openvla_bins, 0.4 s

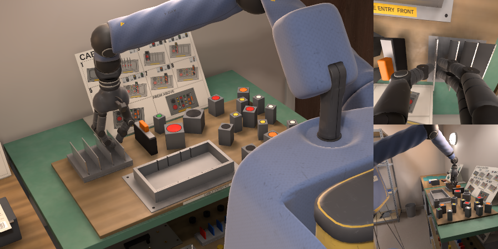R -221 42 1879, 2 86 51, -86 27 -43, 6, tips 0 -15 177, 15 14 178, -15 14 178. Camera 1972, -7 -85 -53

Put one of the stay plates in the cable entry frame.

128 128 128 128 128 128 0 128 130 128 128 127 128 128 125 128
